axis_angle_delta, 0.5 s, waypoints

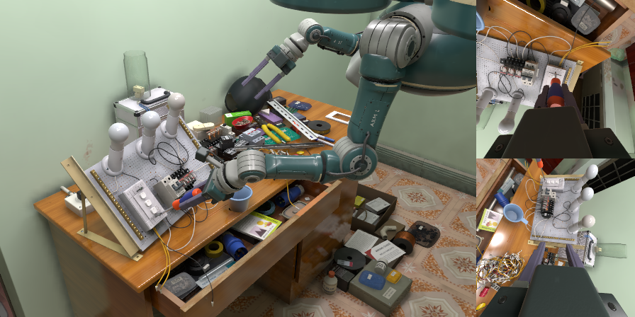R 439 96 431, 44 57 -69, 75 19 63, 42. L 346 453 275, 74 16 -65, -42 87 -26, 25. Camera -317 1025 909, 56 -65 -51, -75 -66 0

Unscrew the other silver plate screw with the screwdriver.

right position: 0.1 0.0 0.0
left position: 0.3 0.0 0.1; rotation: -0.74 -0.15 0.66 69.2; gripper: 0.0
